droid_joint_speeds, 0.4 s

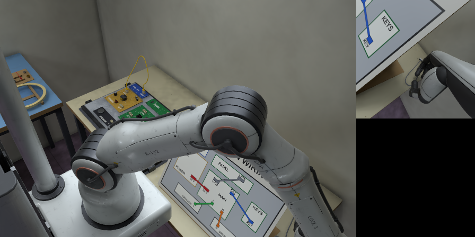R joints 57 48 98 -105 -62 61, 476 -355 36, 8 6 -99, 83 55 10, 6, tips 25 47 154, 25 87 157, 9 62 106, -14 57 94, -30 55 85. Torso joints 585. Base. Camera -111 -494 967, 47 58 -67, 78 -63 0

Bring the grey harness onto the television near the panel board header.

[0.03, 0.08, -0.01, 0.04, 0.05, -0.08, 0.96, 0.000, 0.000, 0.000, 0.000, 0.000, 0.000, 0.000, 0.000, 0.000, 0.000, 0.000, 0.000, 0.000, 0.000, 0.000, 0.000, 0.000, 0.000, 0.000]
